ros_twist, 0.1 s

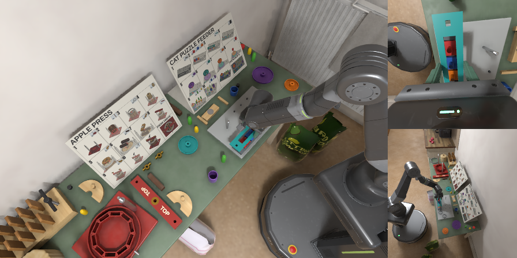R 448 273 89, 0 0 -100, 92 39 0, 53. Base. Camera 90 665 1068, 43 -16 -89, -40 -91 -3

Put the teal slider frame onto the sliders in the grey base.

twist: {linear: {x: 0.006, y: -0.057, z: -0.075}, angular: {x: 0.00, y: 0.00, z: 0.00}}
gripper: {position: 0.043}
cmd_vel: {linear: {x: 0.000, y: 0.000}, angular: {z: 0.00}}
